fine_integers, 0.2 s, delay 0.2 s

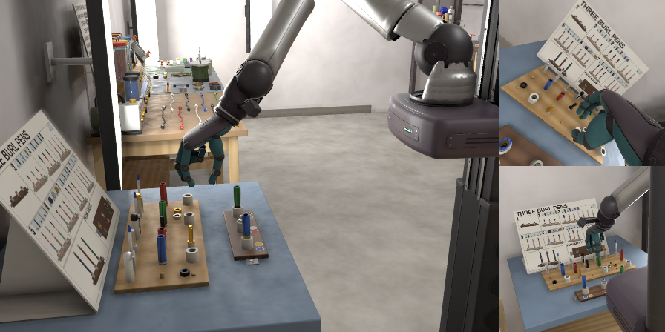R 581 52 136, 4 -1 -100, 98 17 4, 29, tips 15 25 124, 24 68 125, 6 69 126, -10 40 66, -21 39 59. Base. Camera 542 1093 514, -6 -95 -32, -100 7 -1
58061,5206,13577,20011,23738,277,2899,1481,2471,12418,2355,6846,12526,598,6894,12559,-986,4013,6566,-2121,3887,5936,0,0,0

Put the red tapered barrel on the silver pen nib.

65605,11645,10138,19076,24455,471,2895,1487,2451,12414,2349,6915,12523,601,6876,12552,-992,4093,6568,-2091,3887,5932,-17,1,1
